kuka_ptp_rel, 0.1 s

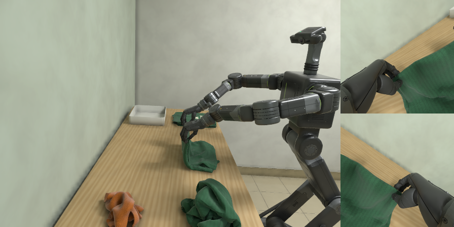R joints 83 40 -101 93 34 -49 81, 602 -159 154, 21 10 -97, 98 0 21, 2, tips 19 42 123, 25 59 126, 5 58 126, -13 51 122, -28 52 109. L joints 84 27 -103 89 34 -54 88, 602 68 153, 20 -10 -97, -98 1 -20, 1, tips 19 -43 122, 23 -61 126, 3 -58 125, -13 -53 122, -28 -53 109. Torso joints 362. Base. Camera 669 1338 678, 2 -96 -29, -100 -4 5

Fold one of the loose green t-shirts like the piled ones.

R: PTP_REL {A1 -0.67, A2 -1.23, A3 -0.51, A4 -2.88, A5 -0.42, A6 2.04, A7 0.14}
R: GRIP(0.0)
L: PTP_REL {A1 -0.71, A2 -1.11, A3 -0.48, A4 -2.96, A5 -0.09, A6 1.89, A7 -0.27}
L: GRIP(0.0)
